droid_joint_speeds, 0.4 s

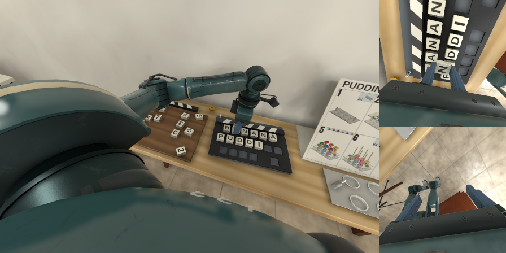R joints 89 78 -67 132 -75 106 -124, 307 -300 246, 0 1 -100, 0 -100 -1, 110. L joints 62 37 -62 91 67 -101 -17, 497 200 79, -1 2 -100, -90 -44 0, 33. Torso joints 432. Base. Head 45 47. Camera 86 56 510, 48 48 -74, 70 -71 0

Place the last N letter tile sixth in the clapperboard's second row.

[0.01, -0.01, 0.01, -0.01, 0.01, 0.02, 0.01, 0.00, 0.23, -0.72, -0.16, -0.66, -0.11, 0.02, 0.19, 0.74, -0.006, 0.000, 0.000, 0.000, 0.00, 0.00]
